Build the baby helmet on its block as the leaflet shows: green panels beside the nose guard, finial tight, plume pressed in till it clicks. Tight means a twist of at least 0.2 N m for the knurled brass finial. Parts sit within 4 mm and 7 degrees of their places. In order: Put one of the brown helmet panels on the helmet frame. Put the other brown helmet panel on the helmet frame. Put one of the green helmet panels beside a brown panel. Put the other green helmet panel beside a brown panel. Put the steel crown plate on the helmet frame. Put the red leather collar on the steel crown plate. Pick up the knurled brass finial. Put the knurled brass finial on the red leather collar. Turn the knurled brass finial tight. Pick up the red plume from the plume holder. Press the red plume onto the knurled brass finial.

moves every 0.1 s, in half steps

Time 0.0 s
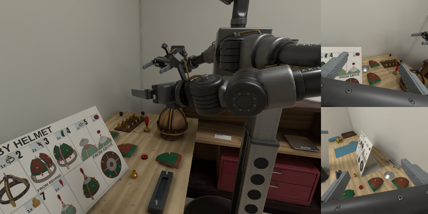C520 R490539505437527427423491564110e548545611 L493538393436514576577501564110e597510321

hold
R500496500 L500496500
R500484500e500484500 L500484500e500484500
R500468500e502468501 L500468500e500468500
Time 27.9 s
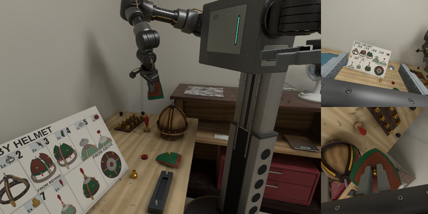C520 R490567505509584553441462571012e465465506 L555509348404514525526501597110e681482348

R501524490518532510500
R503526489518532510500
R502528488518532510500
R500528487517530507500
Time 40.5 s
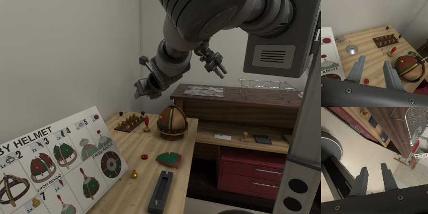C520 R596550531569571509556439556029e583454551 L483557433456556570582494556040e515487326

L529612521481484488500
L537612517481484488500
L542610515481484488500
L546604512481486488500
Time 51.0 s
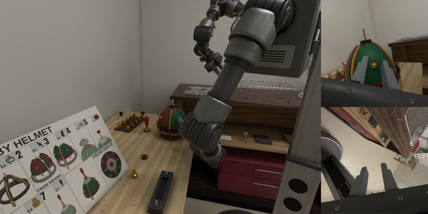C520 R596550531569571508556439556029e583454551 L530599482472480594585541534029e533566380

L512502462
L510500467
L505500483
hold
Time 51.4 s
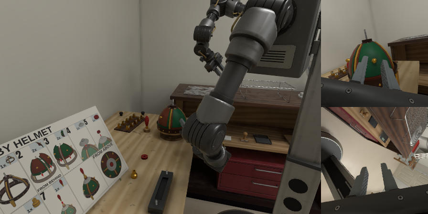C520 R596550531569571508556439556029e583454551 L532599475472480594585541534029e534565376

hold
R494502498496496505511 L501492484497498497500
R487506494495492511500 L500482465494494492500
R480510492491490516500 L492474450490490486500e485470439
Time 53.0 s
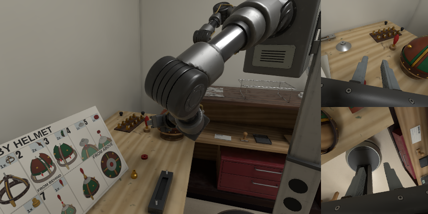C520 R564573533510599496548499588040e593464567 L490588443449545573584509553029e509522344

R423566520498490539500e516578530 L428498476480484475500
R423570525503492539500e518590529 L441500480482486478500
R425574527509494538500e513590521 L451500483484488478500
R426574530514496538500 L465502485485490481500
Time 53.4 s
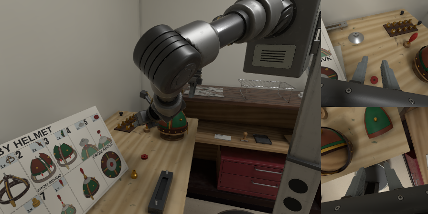C520 R548587537484599497541509591040e596481572 L478588439450562561579503561029e504510342

R428572530516496536500 L474500490486492483500
R435570528519496535500e507582498 L483502493490492486500
R444566527520498531500e510588495 L489502495493494489500
R454560526519498527500 L495500496
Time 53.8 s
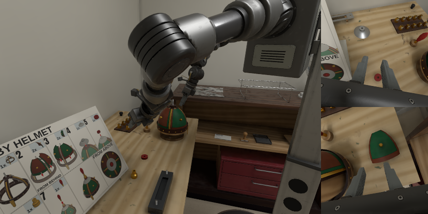C520 R535601543462592508536507593040e596498572 L473589437454571554576500565029e502506343

R461554526518498524500e511570491
R470546522514496521500e516564495 L500500500498500499500
R478540518512498516500e516554495
R483536516509498511500 L502500501
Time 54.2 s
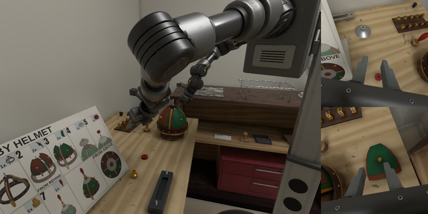C520 R528611548450585517534502594040e599510570 L473588437454572553575500566029e502506344

R486532512506500506500
R494520506
hold
R500500500
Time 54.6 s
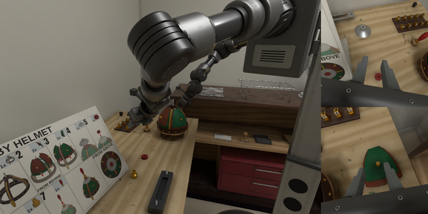C520 R526616550447583519534500594040e599514568 L473588437454572552575500566029e502506344

hold
hold
R491512508e505514497
R483524516e509530492
R482530518e504534487
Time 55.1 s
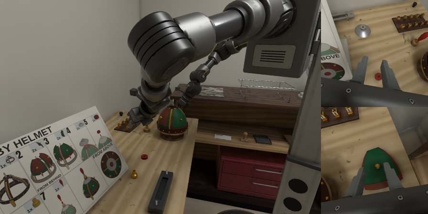C520 R525617551447583519534500594040e599517567 L473588437454572552575500566029e502506344

R485528514
R489522509
R492516506
R496508501
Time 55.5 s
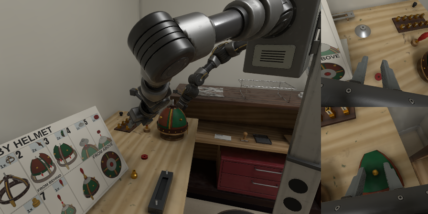C520 R522623554447583519534500594040e599521564 L473588437454572552575500566029e502506344

hold
hold
R502500501500500500460
hold
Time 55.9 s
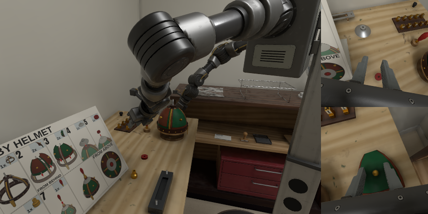C520 R522623554447583519534500594039e599522564 L473588437454572552575500566029e502506344

hold
R500498500
hold
hold
R500498500
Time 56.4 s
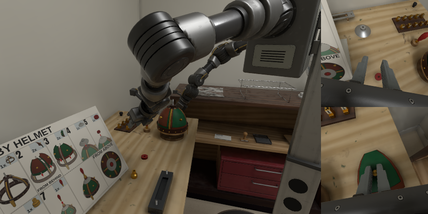C520 R522623554447583519534500594012e599521564 L473588437454572552575500566029e502506344

R500490500
R500480500
R500466500
R500456500
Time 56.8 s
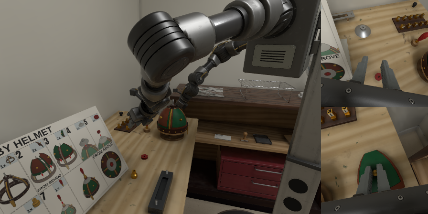C520 R522620554447583519534500594012e599519566 L473588437454572552575500566029e502506344

R500450500
R502454501
R500472500
R498490499
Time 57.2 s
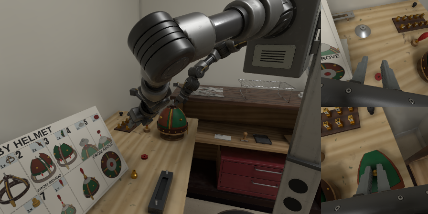C520 R522611554447583519534500594012e600513569 L473588437454572552575500566029e502506344

hold
hold
hold
R503478497499496504500
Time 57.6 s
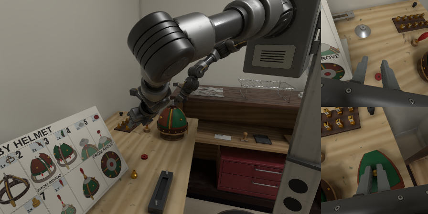C520 R521611554447583519534500594012e600513569 L473588437454572552575500566029e502506344

R504458495497494510500
R507444490495490515500
R515440479494484521500
R523438467494480527500e557478545
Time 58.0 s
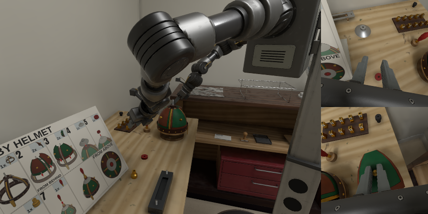C520 R523601551439578513527506596012e606508576 L473588437454572553575500566029e502506344

R531440459493480531500
R538444451492480533500e583520538
R544450446491478535500e591538532
R547458443493478536500e584548519
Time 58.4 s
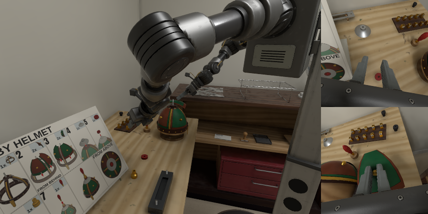C520 R530589541422563499511515598012e621510584 L473589437454572553575500566029e502506344

R549464442493480536500
R550470438493480536500
R548474437493480536500e578576490
R548480437493480538500e572578482
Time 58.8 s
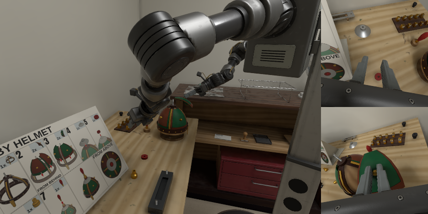C520 R540582529411543485492520598012e636521584 L473589437454572552575500566029e502506344

R550486438493482538500
R548490439495482538500
R543494440495484536500
R539500441495482538500
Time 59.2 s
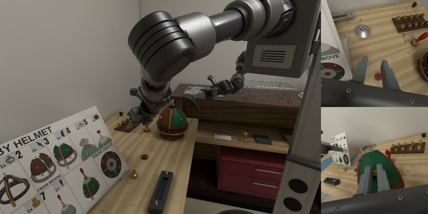C520 R550580517406518472475520595012e646534579 L473588437454572552575500566029e502506344

R532506443495484536500
R523512451493484536500
R515514458494486534500
R508516467495488530500
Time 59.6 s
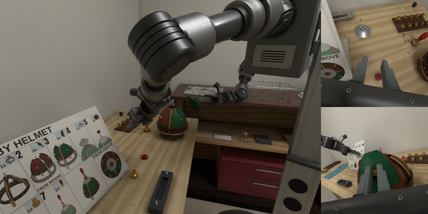C520 R555582507408493461461515591012e647546571 L473588437454572552575500566029e502506344

R501518475496490526500e482540457
R493520481495490522500
R487520488497492518500
R481522494498496512500
